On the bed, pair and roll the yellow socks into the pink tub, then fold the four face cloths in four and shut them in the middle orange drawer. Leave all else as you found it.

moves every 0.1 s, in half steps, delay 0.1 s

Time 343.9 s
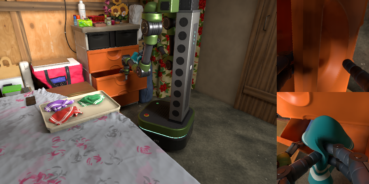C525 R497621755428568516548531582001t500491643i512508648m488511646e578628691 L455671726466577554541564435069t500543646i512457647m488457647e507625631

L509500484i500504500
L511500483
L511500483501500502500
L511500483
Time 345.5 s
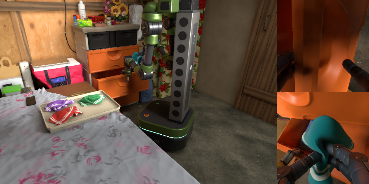C525 R497621755428568516548531582001t500491643i512508648m488511646e578628691 L460671718465576555541565436068t500543646i512458646m488458647e512627622

L510500481
L510500481
L510500481
L511500483503500501500m500502499
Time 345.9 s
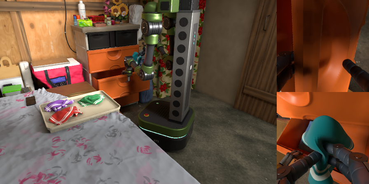C525 R497621755428568516548531582001t500491643i512508648m488511646e578628691 L462671715465576555540566436068t500543646i512458646m488458647e514628620

L511500483
L511500483
L508500482
L508500482
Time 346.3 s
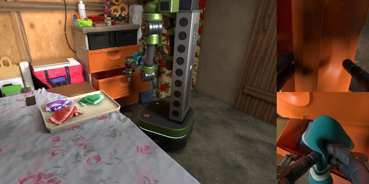C525 R497621755428568516548531582001t500491643i512508648m488511646e578628691 L463672713465575556540566437068t500543646i512458646m488458646e515628617

L510500481
L510500481
L511500483501500502500
L511498483
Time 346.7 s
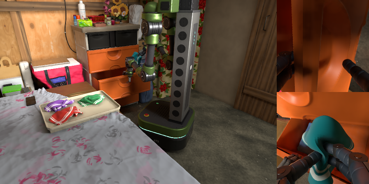C525 R497621755428568516548531582001t500491643i512508648m488511646e578628691 L464672711465575556540566437068t500543646i512458646m488458646e516629615

L511498483
L510500481i500503501
L510500481
L510500481503500501500
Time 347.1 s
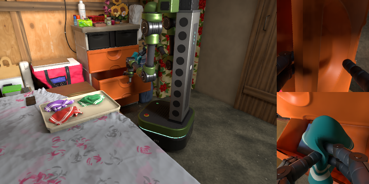C525 R497621755428568516548531582001t500491643i512508648m488511646e578628691 L466672709464575556540567437068t500543646i512458647m488458646e517629613

L511500483i500503500m500502500
L511500483
L511500483
L509500484i500503499
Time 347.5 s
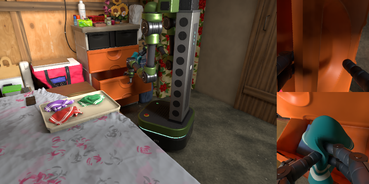C525 R497621755428568516548531582001t500491643i512508648m488511646e578628691 L467672707464574557539567437068t500543646i512458647m488458646e519629610

L508500482
L510500481
L510500481501500502500
L511500483
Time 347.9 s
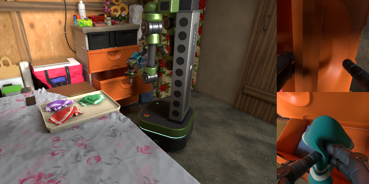C525 R497621755428568516548531582001t500491643i512508648m488511646e578628691 L468672705464574557539567437068t500543646i512458647m488458646e520629608

L511498483m500502501
L511498483503500501500
L510500481
L510500481m500502500
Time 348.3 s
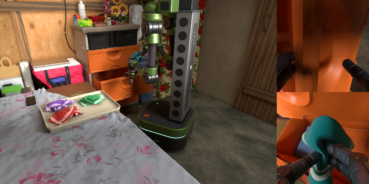C525 R497621755428568516548531582001t500491643i512508648m488511646e578628691 L470672703464574557539568438068t500543646i512458647m488458647e521629605

L508500482
L509500484
L511500483m500502499
L511500483
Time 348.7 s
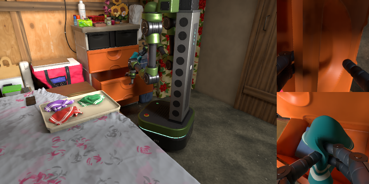C525 R497621755428568516548531582001t500491643i512508648m488511646e578628691 L471672701464573558539568438068t500543646i512458647m488458647e522629603

L510500481
L510498481503500501500
L512498480
L500498500500500500500i500507500
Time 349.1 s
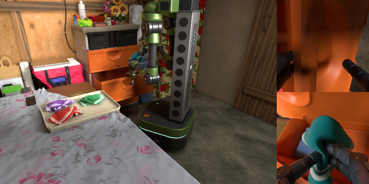C525 R497621756428568516548531582001t500491643i512508648m488511646e578628691 L472672699464573558539568438072t500543646i512454647m488454647e523629601

L498498501501500502500i500509499m500507499
Lm500508499
Li500507499m500506500
Li500507499
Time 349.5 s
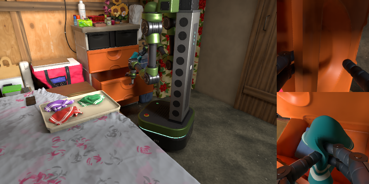C525 R497621755428568516548531582001t500491643i512508648m488511646e578628691 L471671700464573558539568438068t500543646i512458646m488458646e523629602

Lm500505500
Li500506500
L503496496t500498500i500503500m500503500
L498488501t500491499i500507500m500507500
L497476504t500482497i500514499m500514499
L497458504t500478495i500518497m500518497
L500442500t500504501i500499500m500499500
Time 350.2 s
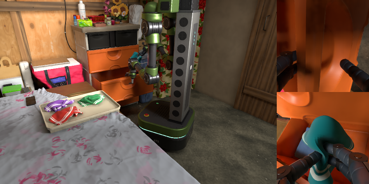C525 R497621755428568516548531582001t500491643i512508648m488511646e578628691 L471670701464573558539568438050t500532644i512465646m488465647e522629604

L503432494m500494500
L505426488504500503500i500492501m500491501
L502426487509504504500i500496501m500496501
L497428486512508505500i500499500m500499500
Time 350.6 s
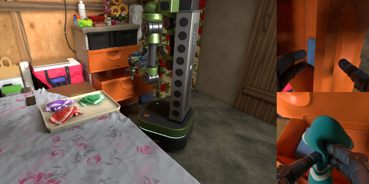C525 R497621755428568516547531582001t500491643i512508648m488511646e578628691 L471659700463572558538569438059t500538646i512462647m488462647e522629604

L493430479515512508500
L487434471518514508500
L481438465518514508500
L475442459518514508500
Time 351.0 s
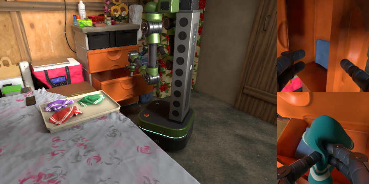C525 R497621755428568516548531582001t500491643i512508648m488511646e578628691 L470648697465566567532575442060t500539646i512462646m488462647e525629600

L471446454516514509500
L469452451515514508500
L466456450515512508500
L464462447515512506500
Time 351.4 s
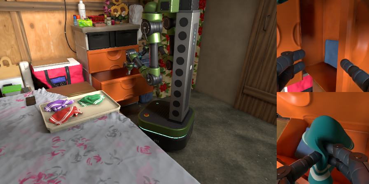C525 R497621755428568516547531582001t500491643i512508648m488511646e578628691 L465639690468558575524582447060t500539646i512462646m488462647e529628596

L462464446513510507500
L462468446513510507500
L463472448513510507500
L467476452510508506500
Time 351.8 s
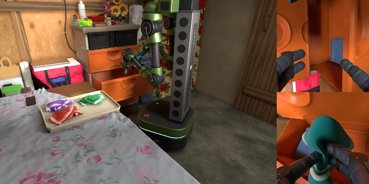C525 R497621755428568516548531582001t500491643i512508648m488511646e578628691 L459634681471551581518586452060t500539646i512462646m488462647e533628597

L472482461509506504500
L480488472506504503500
L489492483
L495496491
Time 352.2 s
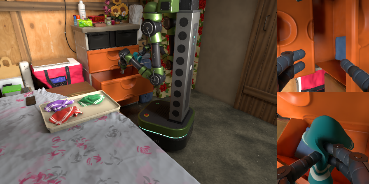C525 R497621755428568516548531582001t500491643i512508648m488511646e578628691 L455631675473546585514589456060t500539646i512462646m488462647e534628598

hold
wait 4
L501500502
hold
hold
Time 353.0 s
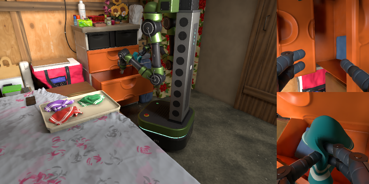C525 R497621755428568516548531582001t500491643i512508648m488511646e578628691 L454630675473546585514589456060t500539646i512462646m488462647e534628598

hold
R489498497
R476498493497502499500
R459500488493502499500
R446500484491502500500
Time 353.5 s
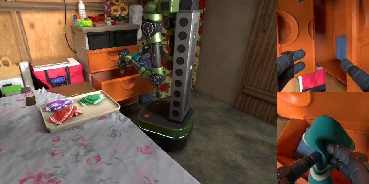C525 R495621755428568516548531582001t500491643i512508648m488511646e578628693 L454631675473546585514589456060t500539646i512462646m488462647e534628598

R433502482490504499500
R425504479490504499500
R422506478487504498500
R422508478488504499500
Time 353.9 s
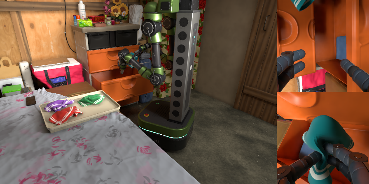C525 R484622752430570513550535579001t500491643i512508648m488511646e577629697 L454631675473546585514589456060t500539646i512462646m488462647e534628598

R422510478486504499500
R421512479486504499500
R422516478486504499500
R422518478486504499500
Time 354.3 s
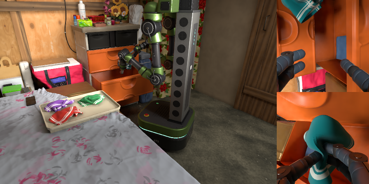C525 R471624748431572509552540575001t500491643i512508648m488510646e573629703 L454631675473546585514589456060t500539646i512462646m488462647e534628598

R425522479484506500500
R426524481483506498500
R427530483481506499500
R430536483480506497500
